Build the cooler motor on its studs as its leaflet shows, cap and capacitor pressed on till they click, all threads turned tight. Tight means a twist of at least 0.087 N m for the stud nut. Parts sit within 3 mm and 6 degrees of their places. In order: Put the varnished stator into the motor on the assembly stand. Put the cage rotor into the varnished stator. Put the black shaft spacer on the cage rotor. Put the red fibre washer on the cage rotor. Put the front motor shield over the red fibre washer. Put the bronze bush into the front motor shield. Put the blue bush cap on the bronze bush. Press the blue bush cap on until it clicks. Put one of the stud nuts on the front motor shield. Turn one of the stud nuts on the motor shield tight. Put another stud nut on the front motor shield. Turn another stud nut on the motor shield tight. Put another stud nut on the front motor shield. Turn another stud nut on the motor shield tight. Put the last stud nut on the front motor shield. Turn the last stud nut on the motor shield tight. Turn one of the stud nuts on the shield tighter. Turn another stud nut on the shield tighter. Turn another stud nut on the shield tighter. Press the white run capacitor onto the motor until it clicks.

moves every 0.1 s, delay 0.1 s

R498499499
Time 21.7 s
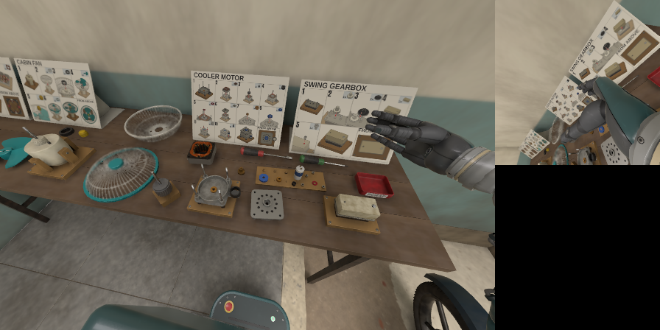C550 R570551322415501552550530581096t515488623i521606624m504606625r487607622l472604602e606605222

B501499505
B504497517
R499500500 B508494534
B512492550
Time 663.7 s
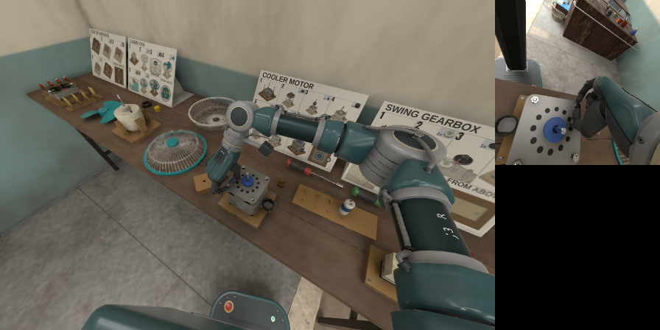C550 R487608321512599503427511432005t517534605i520562609m507545562r490543556l478541551e570556300

R499501498494444498500
R499500498494444498500i499501500m500500501r500500501l500500501e447497508
R499500498494444497500i499502500
R499501498495447497500e457492502
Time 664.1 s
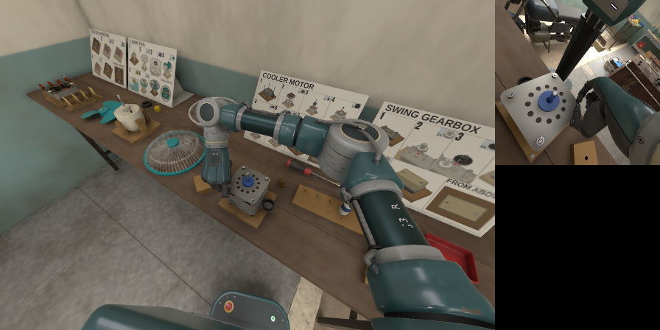C550 R487609320511599502500502400005t517534605i519562609m507545563r490543556l478541551e550556305

R500501498497466498500
Ri500499500
Rt500499501i499499500m500499503r500499502l501499502
R501500500m500499505r500500503l501498503
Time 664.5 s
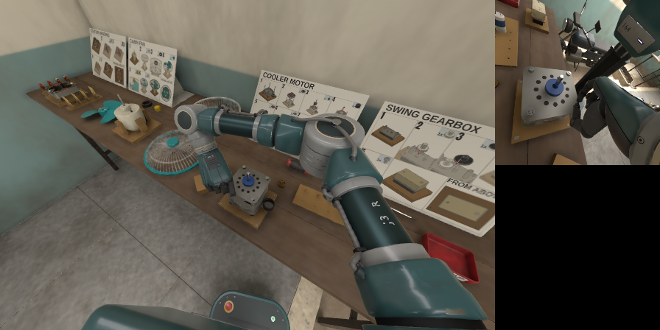C550 R487608320512599502539497408005t517534605i519563608m507545563r490543557l478541552e539553306

Rr500500502
Rt500499500m500499505r500500503l501498503
Rm500499505r500497504
Rm500500505l500500502
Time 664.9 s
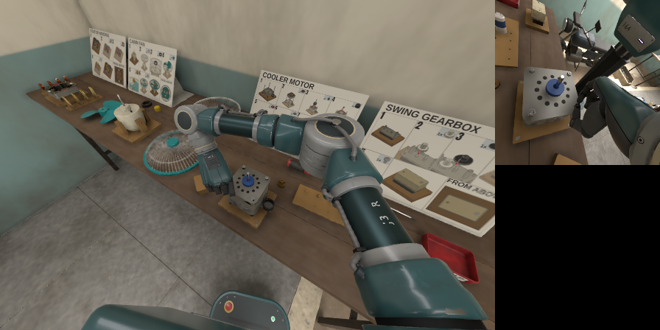C550 R488608320512599502539497408005t517532606i518562608m507543570r490542561l479539555e539553306

Rr500498503l500500502
Rr500500502
Rr500500502l500500502
hold
Rr500500501
Rt501504501i501494500l500501501
hold
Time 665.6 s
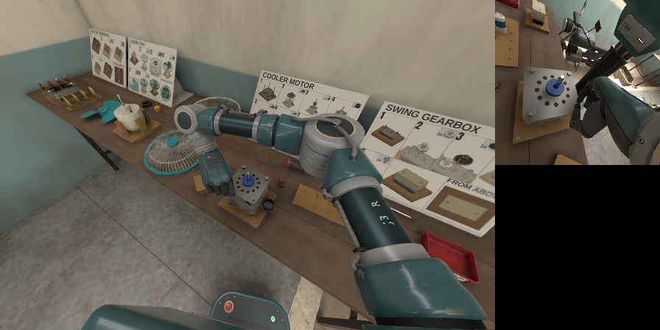C550 R487608320512599503539498408006t517532606i518562608m507544574r490540565l478539559e539553306

R500500500t500504500i500494499
Rt500498500m500500501
Rt500502498i501495497m500500499r500500499l501500499
Rt501508495i502490494m500500497r500500497l501500497
Rt502513493i503487492
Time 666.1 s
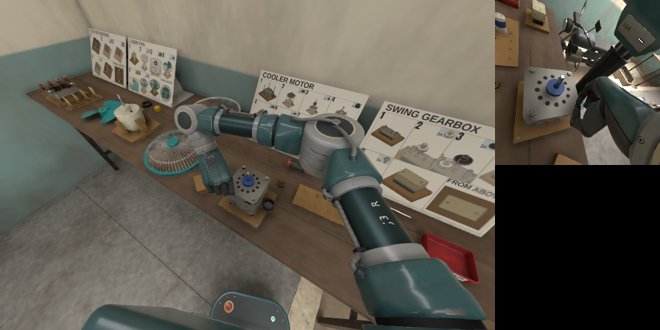C550 R488608320512599503539498408001t517534606i518557608m507544574r490540566l478539559e539553306

Rt502511494i503487492m500500497r500500497l501500497
Rt501512494i503486492m500500497r500500497l501500498
Rm500500497l500500498
Rm500500497r500500497l500500498
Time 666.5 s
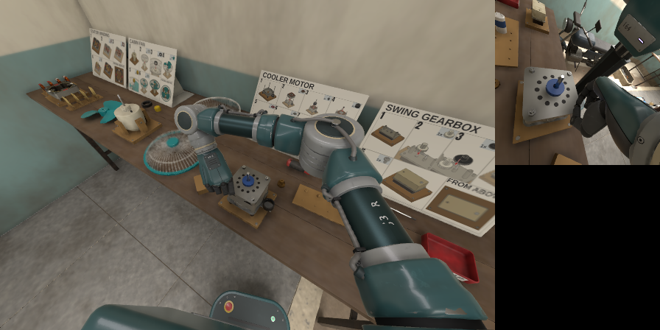C550 R488608320512599502539498408000t518536606i518557608m507544570r490540562l479539556e539553306

Ri503486491m500500497l500500498
Rm500500497r500501497l500501498
hold
Rm500500497l500501498
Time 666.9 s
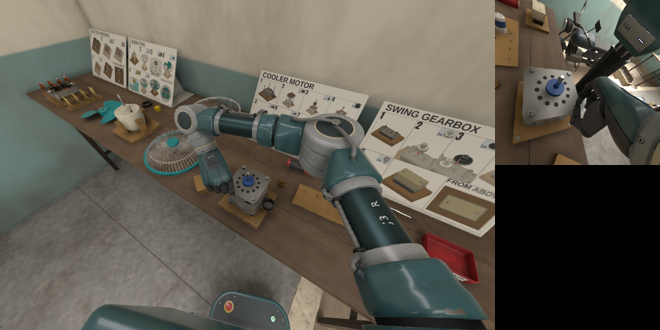C550 R488608320512599502539497408000t518536606i519557608m507544565r490540558l479540553e539553306

Rm500501498r499501499
hold
hold
R500500500501507500500r500501499l500501499
R500499500502517500500
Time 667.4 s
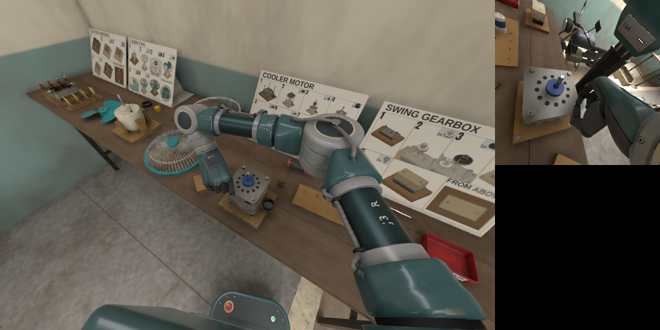C550 R488608320512599502539497408000t518536606i519557608m507545563r490541557l478541551e539553306

R500499500504533501500e522502500
R500499501506546501500r500502499
R501499501507552501500e544501496
R501499501507553501500
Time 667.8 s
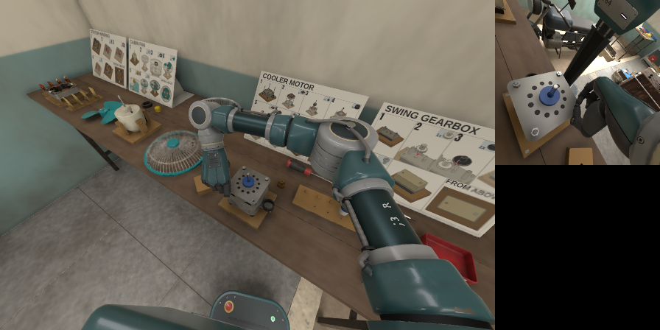C550 R487609320513599503496503400000t518536606i519557608m507545563r490542556l478542551e548555305

R501499501507553502500e550496490
R501499500507554502500
R502500500507554502500e546490486
R502500500506553502500
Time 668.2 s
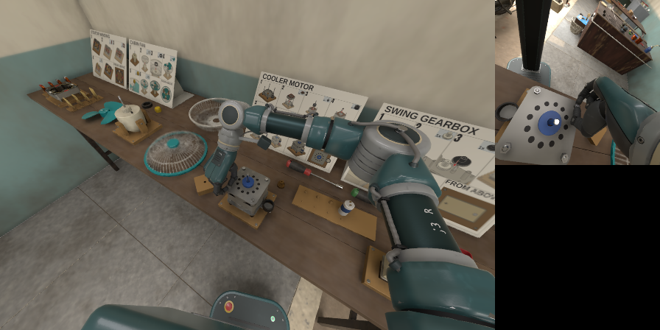C550 R487610321513599504428512432000t517536606i519557609m507545563r490543555l478542550e567554302

R501500500506549501500e533479485
R501501499506545501500e520467488
R501501499504534501500
R500501498502517501500
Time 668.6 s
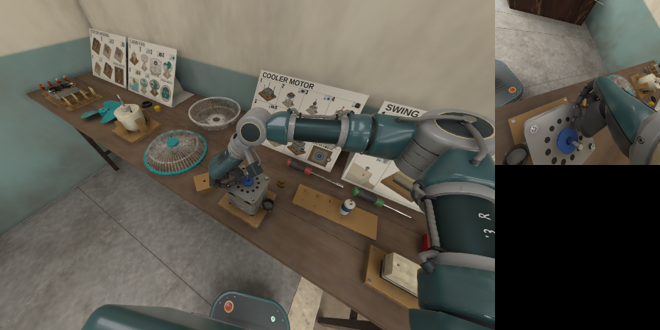C550 R488608321513599503401513497000t517536606i519557608m507545563r490543555l478542550e580543296

hold
hold
hold
R500501498502515500500
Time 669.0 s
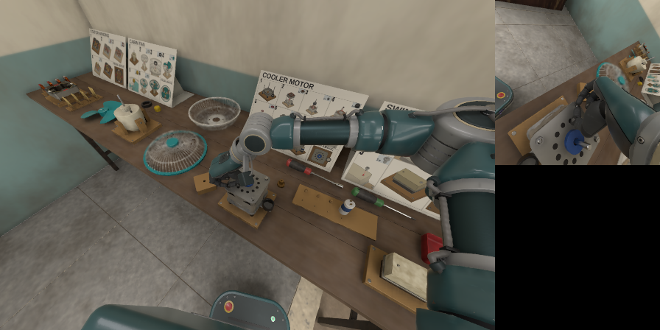C550 R488608321512599503401512512000t517536606i519557609m507545563r490543555l478542550e581540295

R501501498503529500500e501486497
R501502497504537500500e501505500
R501502497505541500500e498518504
R501501497506545501500
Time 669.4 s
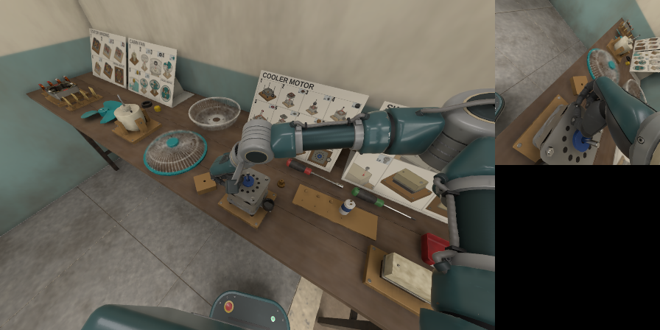C550 R488608321513599503411511545000t517536606i519557608m507545563r490543555l478542550e582538294

R501501497506547500500
R500501497505540500500
R499501497503523500500
hold
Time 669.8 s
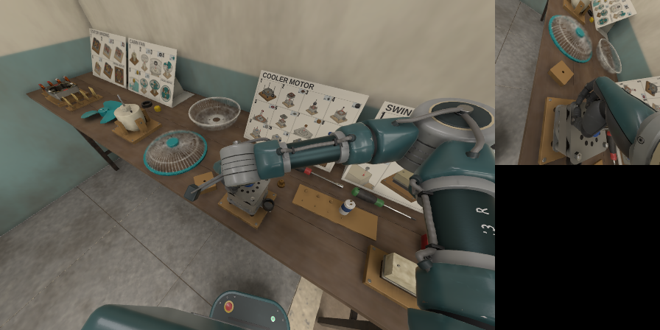C550 R489608321513599502455504589000t517536606i519557609m507545563r490543555l478542550e575542298

hold
R500501498502519500500t503511494i503485489
R500501497505538500500e465504512
R499502497506547500500
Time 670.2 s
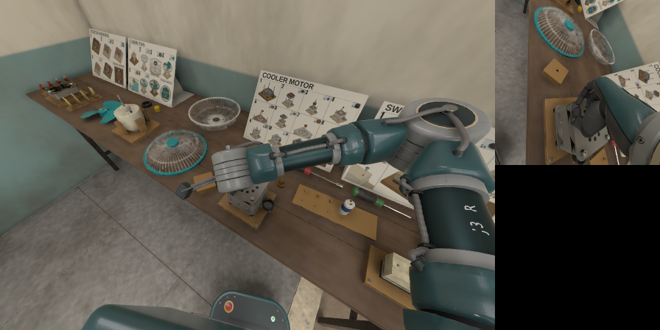C550 R488608321513599502470502596000t517537605i519557609m507545563r490543555l478542550e571543300

R499501497506548500500e456509512
R499501498506548501500e457508509
R499501498506544500500
R499501498504528499500
